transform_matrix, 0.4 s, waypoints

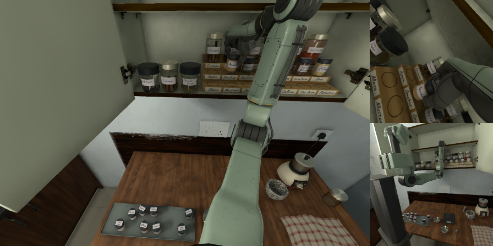R 748 95 873, 54 7 -84, 48 79 38, 27, tips 20 25 149, 20 87 150, 8 54 76, -13 52 68. Base. Head 24 38. Camera 109 36 1004, 72 32 -62, 40 -92 0
matrix: -0.688 0.485 0.540 0.748 0.612 0.788 0.072 0.095 -0.390 0.380 -0.839 0.873; gripper: 0.027; thumb: 0.020 0.025 0.149; index: 0.020 0.087 0.150; middle: 0.008 0.054 0.076; ring: -0.013 0.052 0.068
base: 0.000 0.000 0.000
head: 0.415 0.664

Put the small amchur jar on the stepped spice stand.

matrix: -0.661 0.536 0.526 0.778 0.637 0.770 0.016 0.107 -0.397 0.345 -0.850 0.858; gripper: 0.012; thumb: 0.021 0.041 0.146; index: 0.022 0.072 0.147; middle: 0.008 0.053 0.076; ring: -0.013 0.051 0.068
